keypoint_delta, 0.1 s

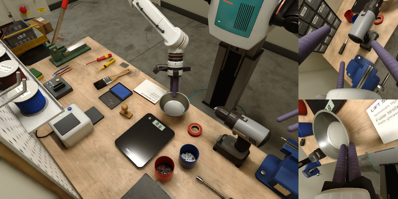R 89 696 610, -3 86 -51, -84 25 48, 9. L 400 526 296, -82 55 -14, 4 30 95, 116. Camera 771, -3 77 64, 100 4 0

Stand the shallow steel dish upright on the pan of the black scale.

R490483489492502504507498495 L500500500500501500500500500
